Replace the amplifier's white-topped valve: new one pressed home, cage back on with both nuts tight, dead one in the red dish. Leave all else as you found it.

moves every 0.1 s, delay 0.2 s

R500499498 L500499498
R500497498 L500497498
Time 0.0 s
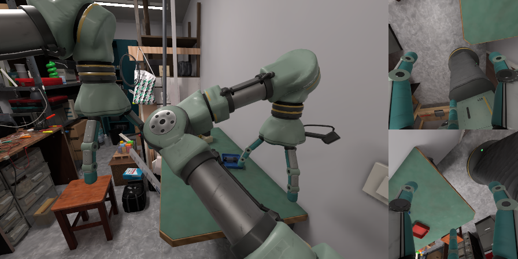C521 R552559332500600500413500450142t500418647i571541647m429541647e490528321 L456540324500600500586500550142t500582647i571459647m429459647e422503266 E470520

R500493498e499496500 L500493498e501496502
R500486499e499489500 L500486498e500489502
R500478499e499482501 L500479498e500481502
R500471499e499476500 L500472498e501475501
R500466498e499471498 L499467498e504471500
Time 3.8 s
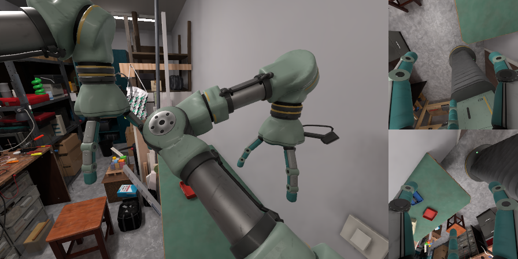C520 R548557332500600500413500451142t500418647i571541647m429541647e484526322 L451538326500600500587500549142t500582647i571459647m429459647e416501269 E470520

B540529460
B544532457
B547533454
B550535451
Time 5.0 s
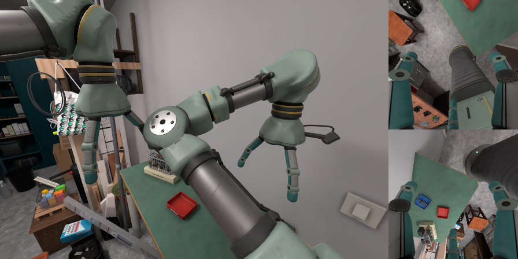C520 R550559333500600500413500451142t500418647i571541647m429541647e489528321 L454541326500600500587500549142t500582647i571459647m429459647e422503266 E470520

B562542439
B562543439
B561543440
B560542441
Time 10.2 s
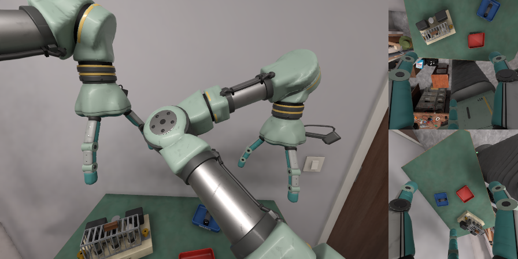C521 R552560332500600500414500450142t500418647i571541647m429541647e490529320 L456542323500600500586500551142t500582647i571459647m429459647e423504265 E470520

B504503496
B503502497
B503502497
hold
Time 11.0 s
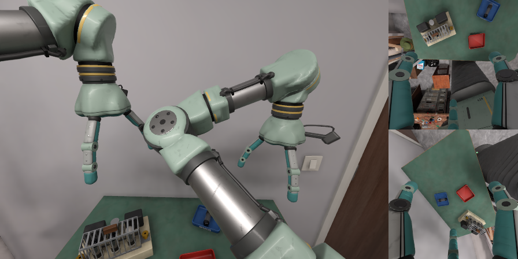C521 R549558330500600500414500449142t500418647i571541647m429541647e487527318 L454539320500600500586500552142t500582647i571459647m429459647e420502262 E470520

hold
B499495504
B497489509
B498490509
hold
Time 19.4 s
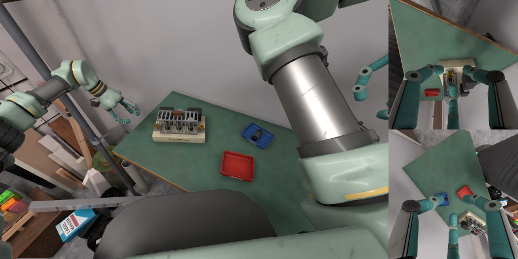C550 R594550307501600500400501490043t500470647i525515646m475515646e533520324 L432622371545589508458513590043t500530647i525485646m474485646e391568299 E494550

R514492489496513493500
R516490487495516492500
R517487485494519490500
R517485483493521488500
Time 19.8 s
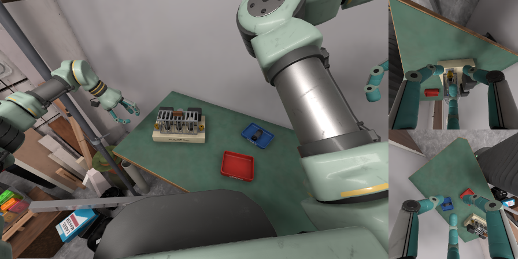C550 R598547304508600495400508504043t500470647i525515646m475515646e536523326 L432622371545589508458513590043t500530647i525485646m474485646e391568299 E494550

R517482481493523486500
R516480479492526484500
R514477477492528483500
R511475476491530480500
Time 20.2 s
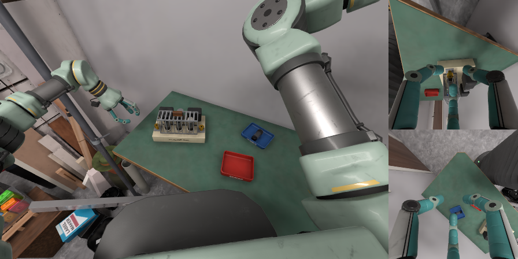C550 R602542298518597486405521523043t500470647i525515646m475515646e540526328 L432622371545589508458513590043t500530647i525485646m474485646e391568299 E494550

R508472476491531478500
R504470477490533475500
R499467479490534472500
R492466481490536470500
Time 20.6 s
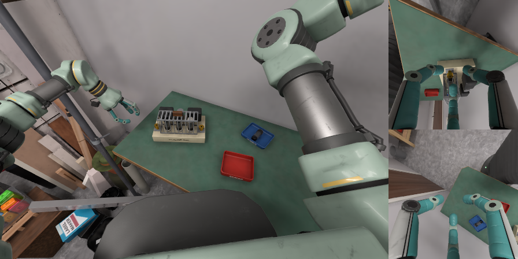C550 R605534290532590469424543549043t500470647i525515646m475515646e548533331 L432622371545589508458513590043t500530647i525485646m474485646e391568299 E494550

R486466485490536466500
R479466489490536463500
R473468494489536460500
R466470500489535457500
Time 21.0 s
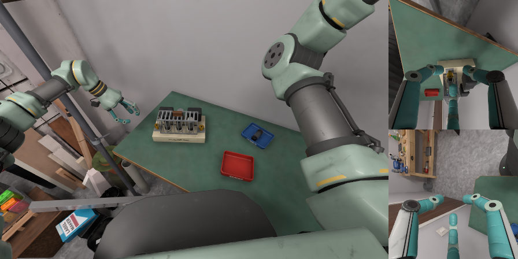C550 R601521282544569443474571565043t500470647i525515646m475515646e559546334 L432622371545589508458513590043t500530647i525485646m474485646e391568299 E494550

R460475507489534454500
R454481513489532451500
R449490520488530448500
R445499526487527445500
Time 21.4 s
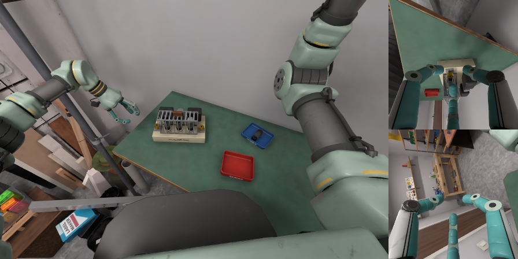C550 R590512281545543422527577558043t500470647i525515646m474515646e568555333 L432622371545589508458513590043t500530647i525485646m474485646e391568299 E494550

R443510532486524442500
R442521536485521440500
R444534539484518439500
R446546538481517437500
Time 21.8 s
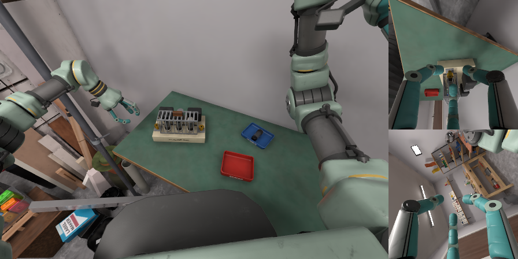C550 R572510288535505406581548533043t500470647i525515646m474515646e580568330 L432622371545589508458513590043t500530647i525485646m474485646e391568298 E494550

R450554533478518435500e550534467
R456556527474520435500e558528460
R461557523471522437500e561520455
R505498501501499502500e497499502
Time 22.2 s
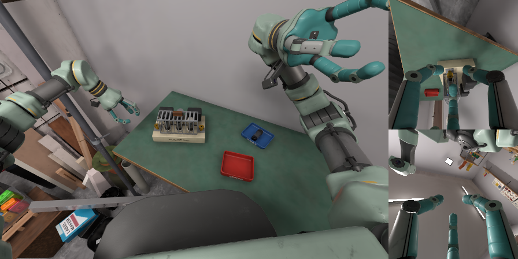C550 R552523299506470405598487511043t500470647i525515646m475515646e594580323 L432622371545589508458513590043t500530647i525485646m474485646e391568298 E494550

hold
hold
hold
hold
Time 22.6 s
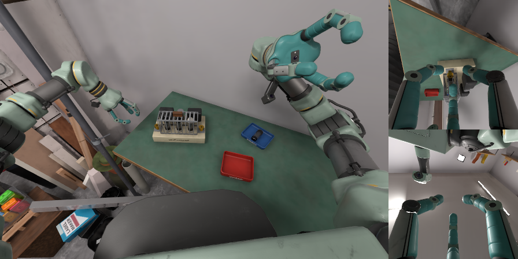C550 R546521301500466406597477508043t500470647i526515646m475515646e594578321 L428619373545589508458513590043t500530647i525485646m474485646e387565301 E494550

R499502501500502500500 L508506501
R494505502501504498500 L513513502
R487509502502507496500 L520522503
R482512503503509494500 L524527503
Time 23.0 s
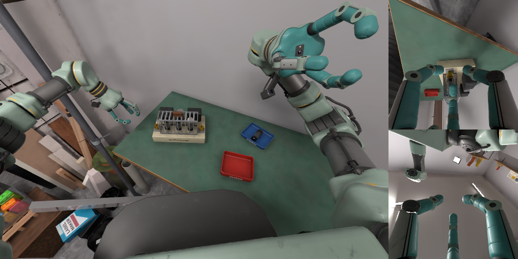C550 R546521301501467406597479508043t500470647i526515646m475515646e594578321 L429619372545589508458513590043t500530647i525485646m474485646e387565300 E494550

R475515504504512491500 L523526503500500501500
R469519505505514489500 L519522502
R466523507506517488500 L515515502
R465526510507518487500 L511511502
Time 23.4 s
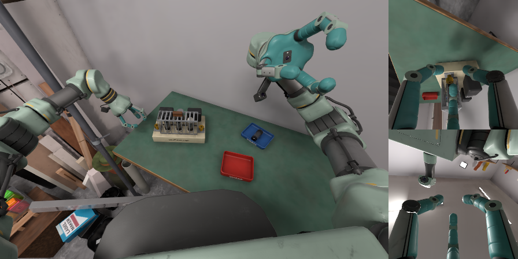C550 R537526302487472405595470495043t500470647i526515646m475515646e594578321 L436628373544589508458513590043t500530647i525485646m474485646e391570302 E494550

R466529512507518487500
R467530514507518486500
R470532516507518486500
R472533519507518486500
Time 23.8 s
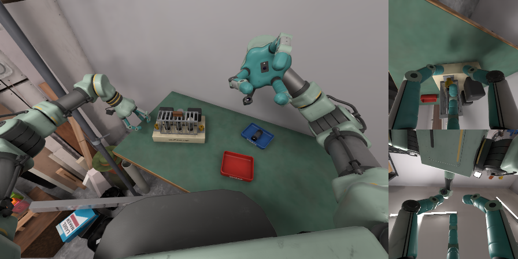C550 R526534304468481407589460478043t500470647i526515646m475515646e596576321 L438631373544589508458513590043t500530647i525485646m474485646e392572303 E494550

R475534521508518486500
R477535522508517485500
R481536524508517485500
R484536525508517485500
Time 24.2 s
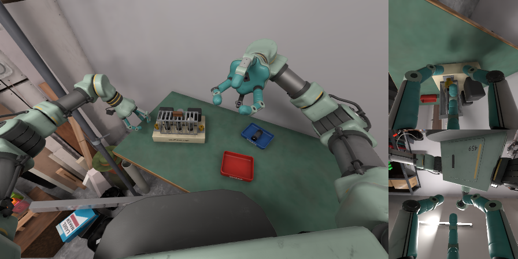C550 R515546310447496416573448456043t500470647i526515646m475515646e598574320 L438631374544589508458513590043t500530647i525485646m474485646e392572303 E494550

R488537527508517485500
R490538529508517485500
R494539530508517485500
R497540531509517485500
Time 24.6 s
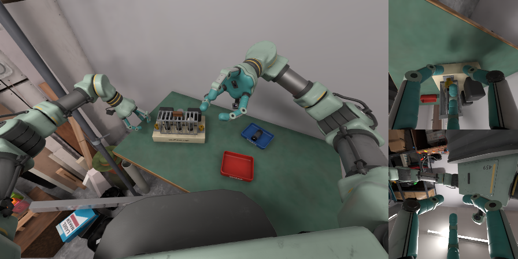C550 R509557317434511425557443441043t500470647i526515646m475515646e600573319 L438631373544589508458513590043t500530647i525485646m474485646e392572303 E494550

R502540532509516485500
R505540533509516484500
R508541534509516484500
R511541534509515484500
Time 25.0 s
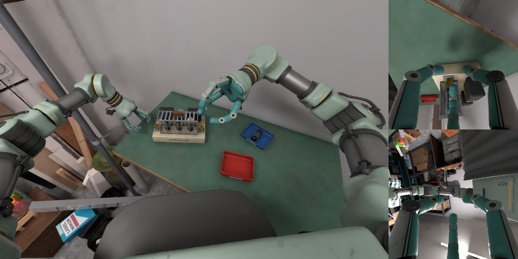C550 R507570327426529440536441427043t500470647i526515646m475515646e602571318 L438631373544589508458513590043t500530647i525485646m474485646e392572303 E494550

R514542534509515484500
R516542534509515483500
R518543534509515483500
R519544534509514483500
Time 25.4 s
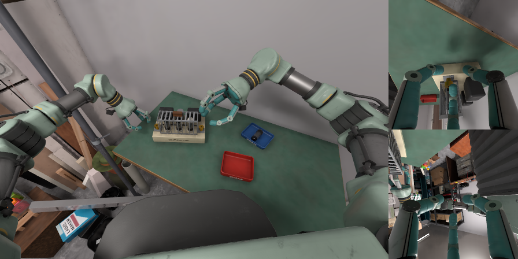C550 R510584338424547456513444418043t500470647i526515646m475515646e605569317 L438631373544589508458513590043t500530647i525485646m474485646e392572303 E494550

R521546533508514483500
R521548532509514482500
R520549530508513482500
R518550529508513482500
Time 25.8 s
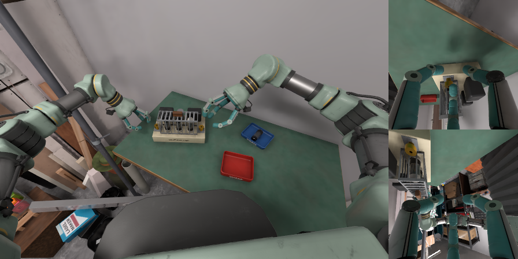C550 R515598349429565473490452413043t500470647i526515646m474515646e607568316 L438631373544589508458513590043t500530647i525485646m474485646e392572303 E494550

R516548526508512483500
R514546523507511484500
R511540519506509486500
R509535516505507488500
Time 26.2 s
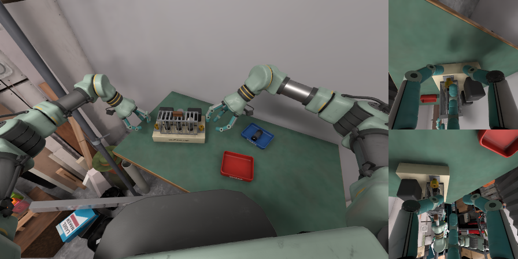C550 R520614358440579488469464412043t500470647i526515646m475515646e607569316 L438631373544589508458513590043t500530647i525485646m474485646e392572303 E494550

R507529513504506490500e492501505
R506525510503505492500
R506521508503505493500
R505517506502504495500
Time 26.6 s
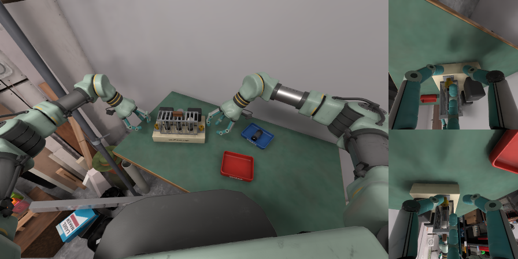C550 R523626363451587498457474413043t500470647i526515646m475515646e604570317 L438631373544589508458513590043t500530647i525485646m474485646e392572303 E494550

R504511504
hold
hold
hold
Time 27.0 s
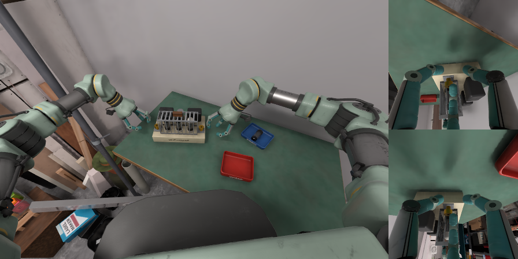C550 R524631364455589501453477414043t500470647i526515646m475515646e603571318 L438631373544589508458513590043t500530647i525485646m474485646e392572303 E494550

R502501501
hold
R502501501500500500500
hold
R502504500 L503503501
R500509499500501499500 L505509503
R499514498 L506514504
R499516497 L507516505
R497514500 L508513502
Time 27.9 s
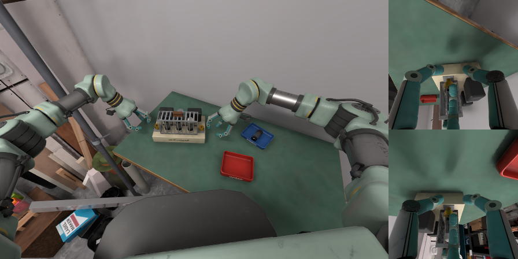C550 R524632364456590501453478415043t500470647i526515646m475515646e603571318 L438632374544589508458513590043t500530647i525485646m474485646e392572303 E494550

R494509505 L511508497
R491505509 L513504493
R491503510 L514502492
R493501510 L511501493
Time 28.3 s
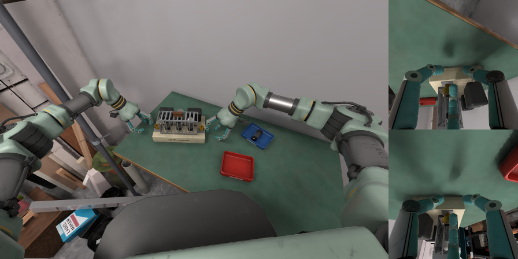C550 R521636364457590502452478415043t500470647i526515646m474515646e600574319 L440636374544589508458513590043t500530647i525485646m474485646e394575303 E494550

R497501510 L507500493
R500501510 L505500491
R500501511m495498501 L505501490m498495501
R498501511m493499502 L507501490m497493502
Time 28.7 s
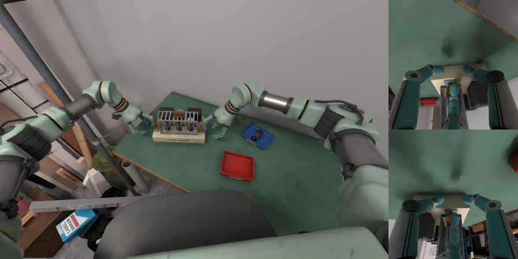C550 R519636367456590501452478415042t500470647i526515646m479517645e598574320 L442636372544589508458513590041t500530647i525485646m476489645e393576302 E494550

R495501511m492499502 L510501491
R492501510500501500500m489499503 L512501492m496491503
R490501507m487500503 L515501494m494490503
R488501505m486501504 L516501496m492491503
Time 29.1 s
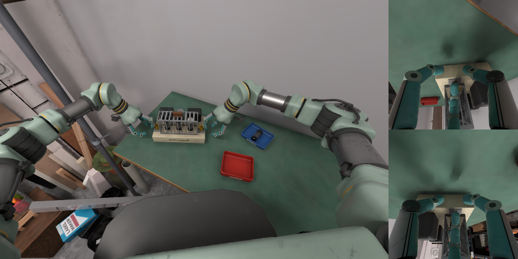C550 R519636370456590501452478415039t500470647i526515646m482516644e596574321 L443636369544589508458513590040t500530647i525485646m478490645e391576300 E494550

R488501502m487505504 L516500499m490494503
R494501504m490506503 L510500497
R505501510 L498500492
R520500505m501503500 L484500497m498502500
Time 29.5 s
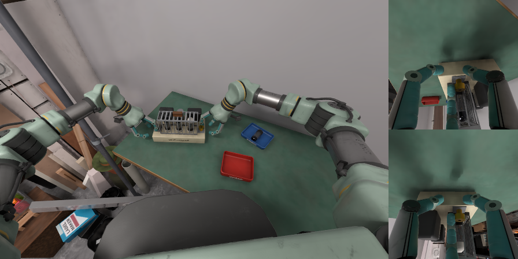C550 R515637371456590502452478415045t500470647i526515646m470512647e592574323 L447637367544589508458513590046t500530647i525485646m473480648e391577300 E494550

R533500488m504501499 L471500513m500502499
R526500471m506500498 L479499531m503504498
R500500461m506499498 L505499541m504504498
R480500470 L525499531m503503499
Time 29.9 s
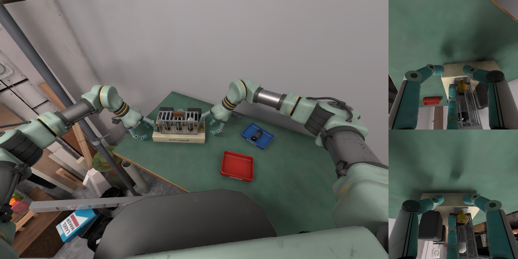C550 R519637372457590502452478415048t500470647i526515646m468516648e594574322 L443637366544589508458513590047t500530647i525485646m470481648e389577299 E494550

R479500491 L526499510
R493501509 L510499492
R510500517 L493499486
R515500519m500499500 L489500483m501498500
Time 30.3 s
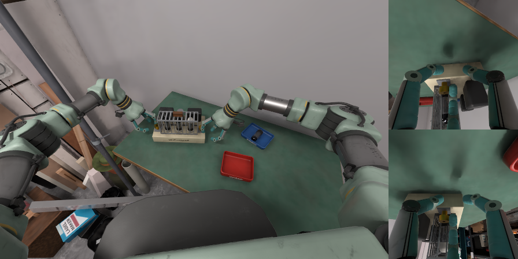C550 R516637362457590502452479415044t500470647i526515646m473515646e598575319 L445637376544589507458513590044t500530647i525485646m473485646e398575306 E494550

R511500523m499496500 L494500479m503497500
R499500523m499494500 L507501479m505493500
R485500518m496493501 L520501484m503491501
R484501515m491494503 L521502486m501488502
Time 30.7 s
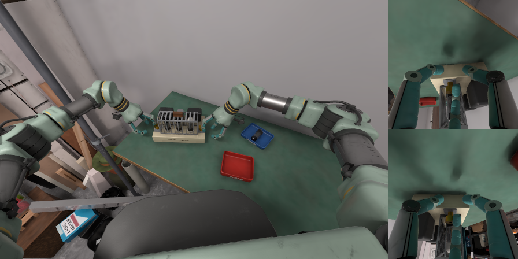C550 R519637367456590501452478415044t500470647i526515646m479522646e597574320 L443636371544589509457512590043t500530647i525485646m472492646e392575302 E494550

R496502518m486498505 L509502483m495488504
R514503508m484502505 L490501492m490492504
R531501488m491503502 L471500514m496500501
R524500467m499502500 L480499535m498504499
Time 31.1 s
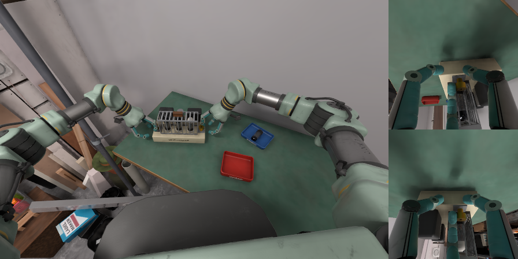C550 R516637373456590501452478415042t500470647i526515646m475512647e591574323 L446637365544589508458513590043t500530647i525485646m477482647e389577298 E494550

R499500457m503503499 L506499545
R480500468m504502499 L525499533
R479501491 L526500510m500501500
R493500509 L510500492
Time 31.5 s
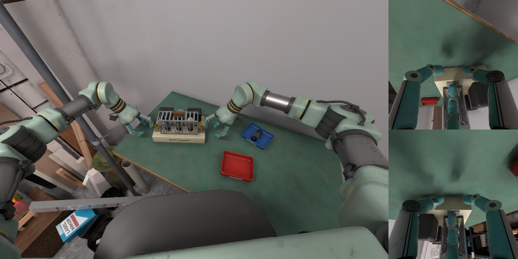C550 R520636364457590502452479415044t500470647i526515646m472515647e600575319 L442636374544589508458513590044t500530647i525485646m474484646e397575305 E494550

R510500517 L494499485
R515500518m500499500 L489499483
R511500523 L495500479m502497500
R499500523m498493500 L507501479m503495500
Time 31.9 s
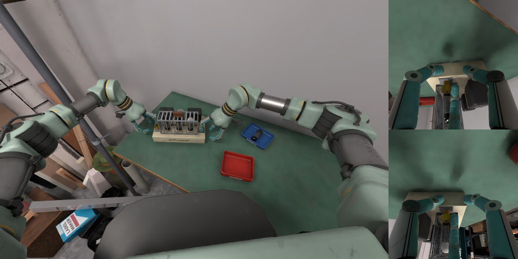C550 R517637365457590501452478415045t500470647i526515646m476520647e597575320 L444636373544589508458513590044t500530647i525485646m470491646e394575303 E494550

R485500518m494491500 L520502484m502492501
R485501515m489493502 L520502486m500489503
R496502517m486499504 L509503482m495486504
R508502518m488505504 L499504480m489483506
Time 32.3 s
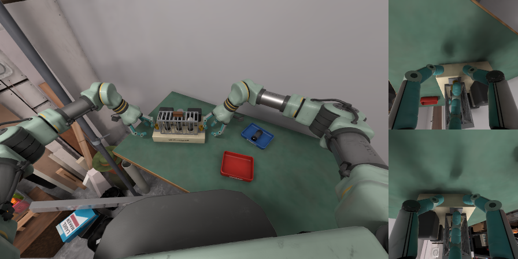C550 R518636371456590502452478415037t500470647i526515646m485514643e595574322 L444636368544589509457512589039t500530647i525485646m478496643e390576300 E494550

R512500515m496504501 L492501487m493493502
R509500509m501503500 L495500493m498501500
R505500504m503502500 Lm500505499
Rm503501500
